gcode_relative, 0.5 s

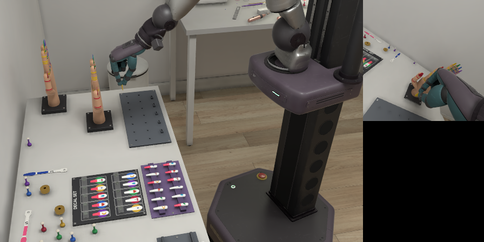R 569 -144 948, 12 -4 -99, 94 -32 12, 0, tips 15 40 124, 18 52 126, 6 45 62, -10 43 56, -22 42 51. Base. Camera 922 966 1629, -37 -72 -58, -90 44 1

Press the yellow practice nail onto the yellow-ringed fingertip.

G91 G1 X49.3 Y-31.5 Z63.9 A0.3 B-0.5 C-2.7 S0.5
M100 (thumb) 1.2 0.4 -0.2
